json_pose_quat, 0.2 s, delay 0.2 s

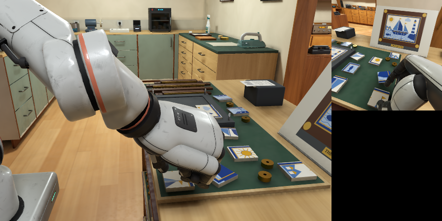R 509 -122 67, 1 50 -87, 100 0 1, 24, tips 21 35 177, 22 98 178, 8 61 105, -14 57 94, -30 56 85. Base. Camera 421 -562 346, 12 93 -36, 99 -13 1
{"arm": {"position": [0.509, -0.122, 0.067], "rotation": [0.180, -0.682, -0.685, -0.184], "gripper": 0.024, "thumb": [0.021, 0.035, 0.177], "index": [0.022, 0.098, 0.178], "middle": [0.008, 0.061, 0.105], "ring": [-0.014, 0.057, 0.094], "little": [-0.030, 0.056, 0.085]}, "base": [0.000, 0.000, 0.000]}

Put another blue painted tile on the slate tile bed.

{"arm": {"position": [0.509, -0.106, 0.037], "rotation": [0.180, -0.679, -0.687, -0.184], "thumb": [0.022, 0.035, 0.177], "middle": [0.008, 0.062, 0.106]}}
